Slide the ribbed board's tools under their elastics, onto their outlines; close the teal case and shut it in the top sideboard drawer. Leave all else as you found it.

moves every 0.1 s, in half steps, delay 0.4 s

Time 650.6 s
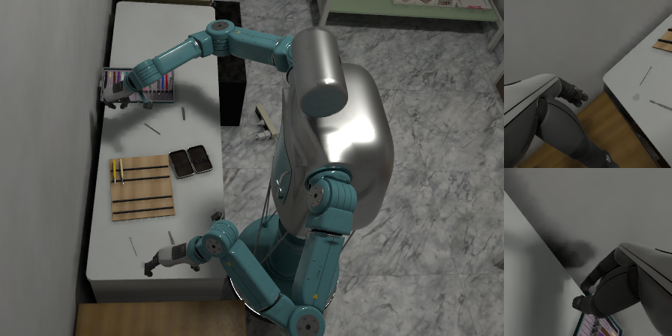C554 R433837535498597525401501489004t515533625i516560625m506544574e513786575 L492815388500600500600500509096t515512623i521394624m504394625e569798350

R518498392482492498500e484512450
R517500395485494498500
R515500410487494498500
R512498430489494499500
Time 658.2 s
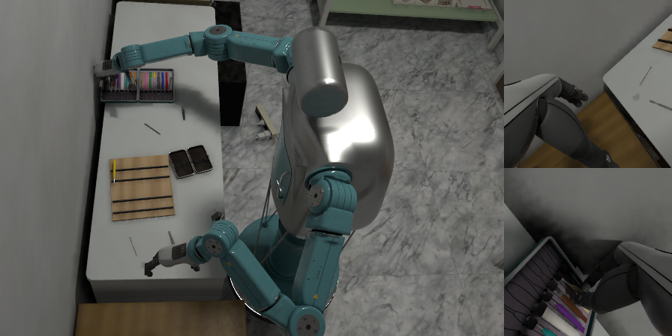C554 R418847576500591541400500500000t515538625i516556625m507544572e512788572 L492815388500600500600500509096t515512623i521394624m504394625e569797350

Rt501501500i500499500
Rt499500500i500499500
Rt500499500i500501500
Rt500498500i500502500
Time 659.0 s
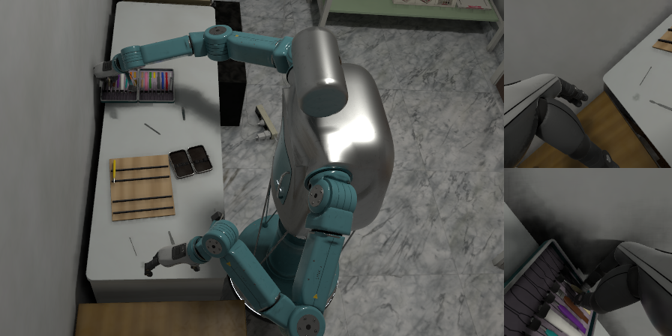C554 R418847575500591541400500500000t514537625i516557626m507544572e512788572 L492815388500600500600500509096t515512623i521394624m504394625e569797350

Rt501498499i500501500
hold
hold
hold
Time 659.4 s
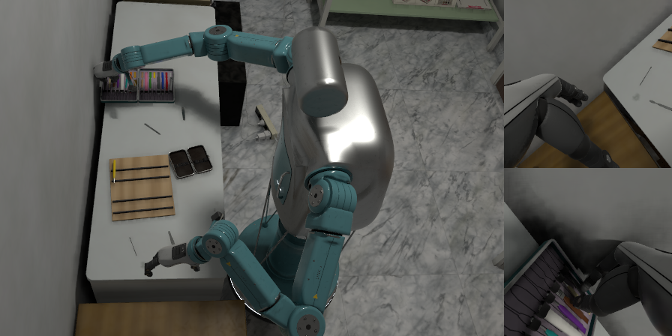C554 R418847575500591541400500500003t514534625i516560626m507544572e512788572 L492815388500600500600500509096t515512623i521394624m504394625e569797350

hold
Rt500501500
hold
Rm500500501
hold
R500484494e498486507
R504452483
R507444461497500500500
R513464431490496498500
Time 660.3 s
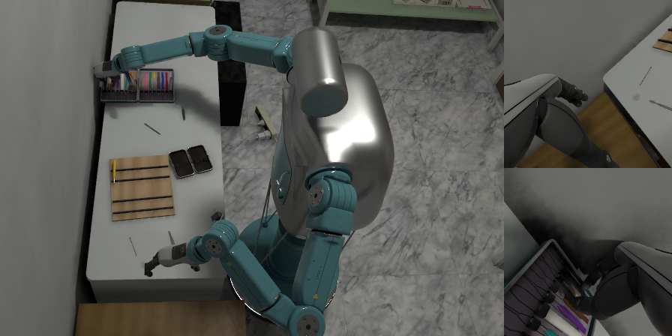C554 R418847575500591541400500500005t515533624i516561626m507544574e512788572 L492815388500600500600500509096t515512623i521394624m504394625e569797350

R517486409487494498500
R520494398485494498500
R520498392485494498500
R520498392485492498500e490504480
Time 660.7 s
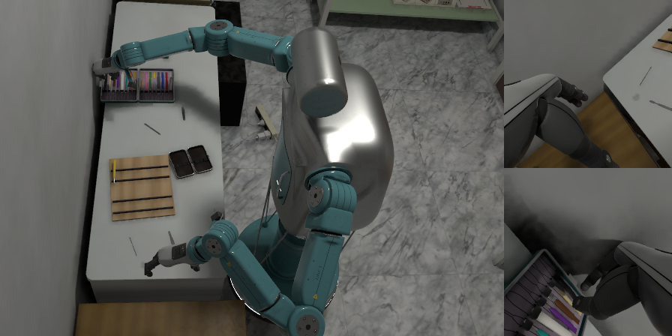C554 R419839571500591540400500500005t515533624i516561626m507544575e512785574 L492815388500600500600500509096t515512623i521394624m504394625e569797350

R520498392485492498500e488502475
R520498392486494499500e487506471
R522500391486494499500
R522500391485492498500
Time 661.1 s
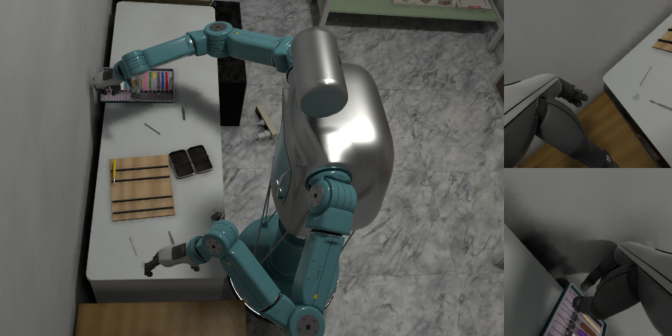C554 R424837549500595530400501496005t515533624i516561626m507544575e511786572 L492815388500600500600500509096t515512623i521394624m504394625e569797350

R520498392485492498500
R520498392485494498500
R520498392485494498500e487506453
R520500392486492499500e487504450
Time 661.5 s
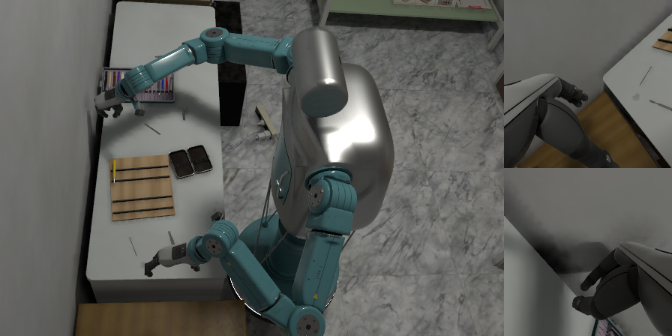C554 R428837525499598520400501490005t515533624i516561626m507544575e509787566 L492815388500600500600500509096t515512623i521394624m504394625e569798350

R519498402486494499500
R516500417487496498500
R510500442492496500500
R505500473
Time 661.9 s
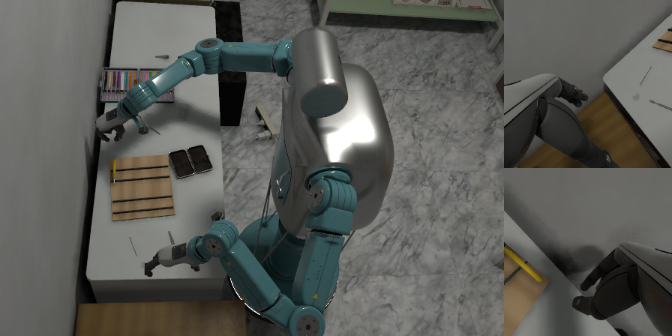C554 R433837501500600509401501485005t515533624i516561626m507544575e506790556 L492815388500600500600500509096t515512623i521394624m504394625e569797350

hold
hold
hold
R499520496487504498500
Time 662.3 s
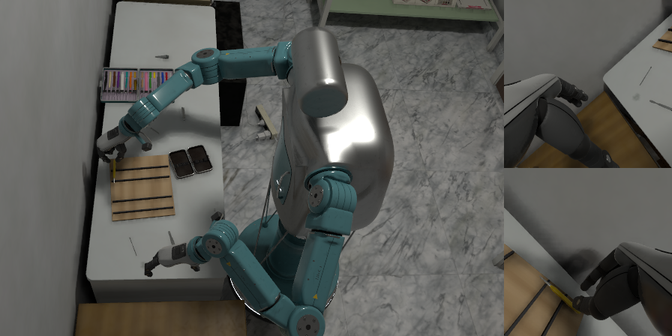C554 R437837483501600501402501481005t515533624i516561626m507544575e504791547 L492815388500600500600500509096t515512623i521394624m504394625e569797350

R499540493478508496500
R500544497479508498500
R500534497485506498500
R500528497490504498500
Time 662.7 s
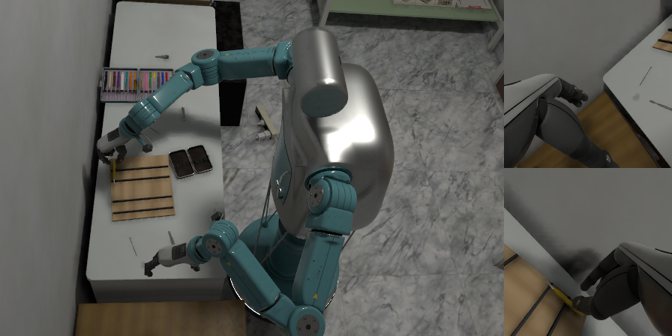C554 R437837482500600500402500481005t515533624i516561626m507544575e504791547 L492815388500600500600500509096t515512623i521394624m504394625e569797350

R500522497
R500512500
hold
hold
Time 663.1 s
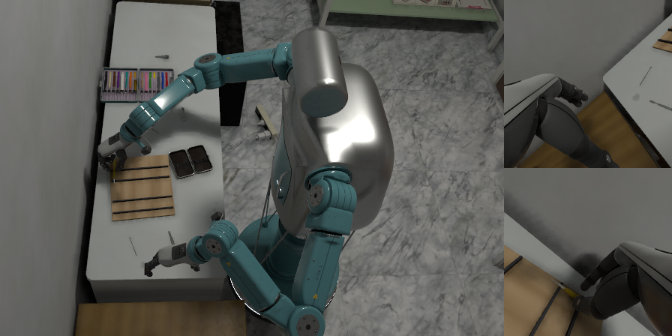C554 R437845481502599486401500486005t515533624i516561626m507544575e507797548 L492815388500600500600500509096t515512623i521394624m504394625e569797350

hold
Rt500504500i501495500
hold
Rt500504500i501494500
Rt500504500i500494500
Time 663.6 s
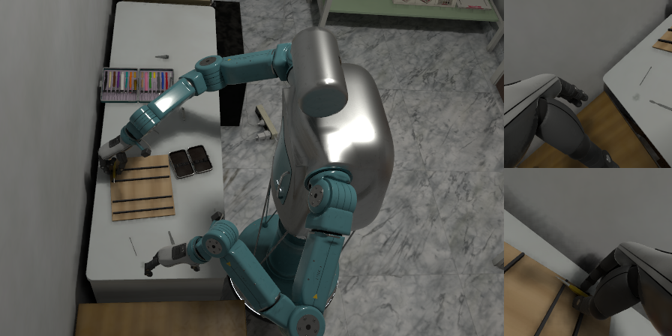C554 R437848480503599484401500486005t515533624i516561626m507544575e508799548 L492815388500600500600500509096t515512623i521394624m504394625e569797350

Rt500501500i500496500
Ri500498499m500500499
R500502500t500501499i500498498m500500498
Ri500500499m500500497
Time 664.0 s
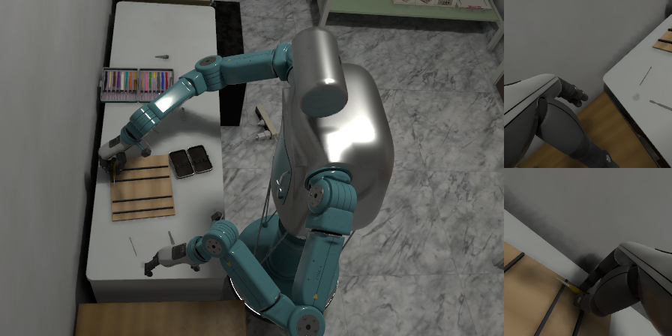C554 R437848480503599484401500486000t515536624i516556626m507544575e508799548 L492815388500600500600500509096t515512623i521394624m504394625e569797350

Ri500501499
hold
hold
R501478504
